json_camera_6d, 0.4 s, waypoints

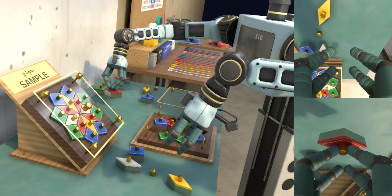R -148 -50 1260, -22 97 -5, 95 20 -24, 10, tips 18 -13 131, 19 13 131, -19 9 130, -19 -8 129. L 72 106 719, -50 76 41, -26 32 -91, 21, tips 19 19 131, 19 -19 131, -19 -19 131, -19 19 131. Base. Camera 522, 10 -93 -36
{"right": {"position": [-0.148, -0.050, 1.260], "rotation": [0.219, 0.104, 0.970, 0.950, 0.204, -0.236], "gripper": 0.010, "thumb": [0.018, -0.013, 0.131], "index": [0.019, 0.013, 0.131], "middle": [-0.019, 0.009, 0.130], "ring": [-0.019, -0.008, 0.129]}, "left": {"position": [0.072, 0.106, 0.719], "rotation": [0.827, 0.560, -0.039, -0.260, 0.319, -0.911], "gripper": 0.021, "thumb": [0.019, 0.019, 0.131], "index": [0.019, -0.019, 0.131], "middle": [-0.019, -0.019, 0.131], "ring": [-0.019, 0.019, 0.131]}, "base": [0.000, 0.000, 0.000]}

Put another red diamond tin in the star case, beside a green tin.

{"right": {"position": [-0.025, -0.010, 1.145], "rotation": [-0.188, 0.061, 0.980, 0.982, 0.038, 0.186], "gripper": 0.000, "thumb": [0.018, -0.011, 0.130], "index": [0.019, 0.009, 0.129], "middle": [-0.019, 0.009, 0.130], "ring": [-0.019, -0.008, 0.129]}, "left": {"position": [0.072, 0.106, 0.719], "rotation": [0.827, 0.561, -0.039, -0.260, 0.320, -0.911], "gripper": 0.021, "thumb": [0.019, 0.019, 0.131], "index": [0.019, -0.019, 0.131], "middle": [-0.019, -0.019, 0.131], "ring": [-0.019, 0.019, 0.131]}, "base": [0.000, 0.000, 0.000]}
